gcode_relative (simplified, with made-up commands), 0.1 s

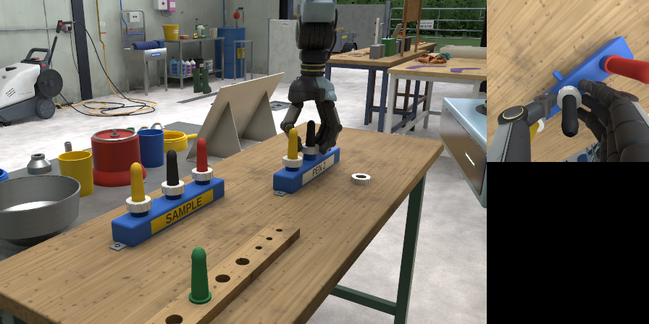R 440 -345 88, 0 0 -100, -88 -47 0, 41, tips 0 -31 176, 30 27 178, 0 34 179, -30 26 178. Base. Camera 349 837 425, 21 -93 -31, -98 -22 0

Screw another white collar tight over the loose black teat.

G91 G1 X0.2 Y-1.1 Z-0.3 A0.0 B-0.4 C-10.9 S26.1
